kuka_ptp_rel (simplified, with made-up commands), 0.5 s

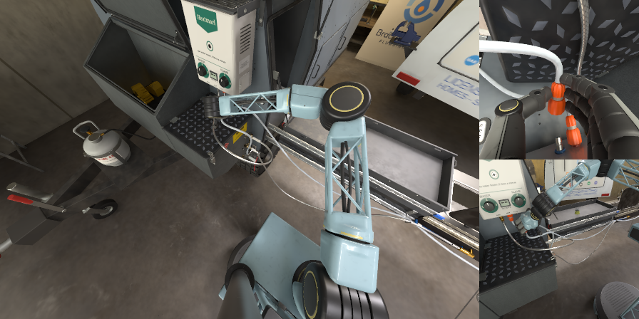R joints -24 69 72 94 61 -69 -156, 519 762 1197, 61 39 -69, -34 91 21, 18, tips 0 -24 174, 30 8 177, 0 18 179, -30 21 177. Torso joints 718. Base. Camera -7 245 1853, 41 31 -86, 61 -79 0

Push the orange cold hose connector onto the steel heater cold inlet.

PTP_REL {A1 3.89, A2 -1.06, A3 -5.76, A4 8.30, A5 -24.40, A6 5.71, A7 3.70}
GRIP(3.6)
